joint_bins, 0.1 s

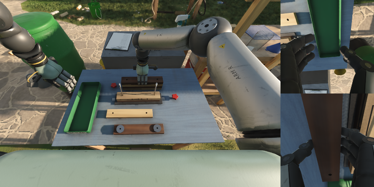R joints 100 -3 -126 61 -62 26 -24, 627 -12 90, 0 0 -100, -100 -2 0, 51, tips 0 -35 144, 23 33 147, 0 33 147, -23 33 147. L joints 141 63 -133 118 -84 19 39, 441 376 253, 0 0 -100, 15 99 0, 54, tips 0 37 145, 23 -35 147, 0 -35 147, -23 -35 147. Torso joints 762. Base. Head 0 56. Camera 127 2 656, 56 0 -83, 0 -100 0

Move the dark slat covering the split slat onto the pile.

128 128 128 128 128 128 128 105 128 128 128 128 128 128 128 128 128 128 128 128 128 128 128 128 128 128 128 109 128 128 128 128 128 128 128 128 128 128 128 128 128 128 128 128 128 128
